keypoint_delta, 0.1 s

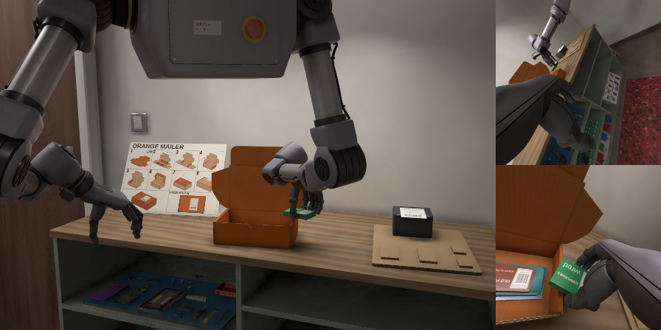R 159 393 1435, -9 99 8, 63 -1 78, 50, tips 15 13 124, 23 78 125, 5 78 125, -14 78 122, -33 73 109. L -313 346 1076, 0 98 19, -91 8 -40, 80, tips 14 0 124, 25 -94 126, 5 -94 125, -15 -94 122, -37 -91 108. Base. Camera 498, 0 17 99, 100 1 0

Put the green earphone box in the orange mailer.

R460500524516500500482501488t501512499i499494499m500496499r500499500l500500500 L499500500501500500501500500t500499500i500500500m500500500r500500500l500497499
